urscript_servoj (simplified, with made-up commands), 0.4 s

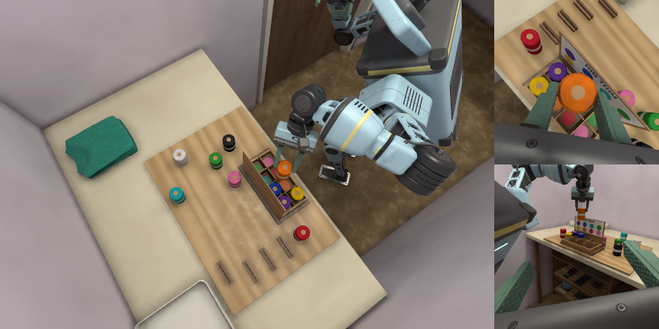R joints 67 7 -1 133 -78 85 -32, 371 -61 242, -12 99 3, 95 11 28, 110. L joints 57 129 -9 121 -83 98 110, 329 557 241, -3 57 -82, 100 5 1, 44. Torso joints 277. Base. Camera 336 867 1051, 11 -31 -94, -93 -38 1
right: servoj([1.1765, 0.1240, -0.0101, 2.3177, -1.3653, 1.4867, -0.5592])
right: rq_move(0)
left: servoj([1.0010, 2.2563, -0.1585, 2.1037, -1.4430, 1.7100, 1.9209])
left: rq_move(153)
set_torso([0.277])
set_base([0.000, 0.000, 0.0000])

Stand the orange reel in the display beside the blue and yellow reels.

right: servoj([1.1756, 0.1242, -0.0100, 2.3187, -1.3657, 1.4864, -0.5596])
left: servoj([1.0422, 2.2226, -0.3097, 2.3074, -1.4992, 1.6567, 2.1687])
left: rq_move(175)
